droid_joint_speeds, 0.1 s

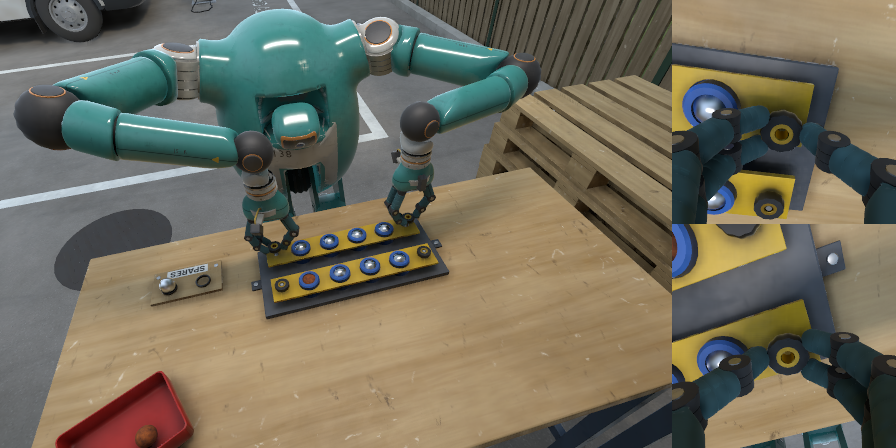R joints 103 55 -92 121 92 -72 -168, 368 -104 919, 0 0 -100, -26 -97 0, 21, tips 0 -18 145, 12 20 147, -12 19 146. L joints 71 68 -58 127 -95 91 168, 366 206 919, 0 0 -100, -10 100 0, 20, tips 0 19 145, 12 -18 146, -12 -18 146. Torso joints 473. Base. Camera 924 -73 1493, -70 14 -70, 24 97 -5

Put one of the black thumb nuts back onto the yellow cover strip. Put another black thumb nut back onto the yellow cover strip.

[-0.01, -0.01, -0.01, -0.01, -0.01, 0.01, 0.00, 0.96, 0.000, 0.000, 0.000, 0.000, 0.000, 0.000, 0.000, 0.000, 0.000, -0.02, 0.00, -0.01, 0.01, -0.03, -0.02, 0.00, 0.96, 0.000, 0.000, 0.000, 0.000, 0.000, 0.000, 0.000, 0.000, 0.000, 0.000, 0.000, 0.000, 0.00]
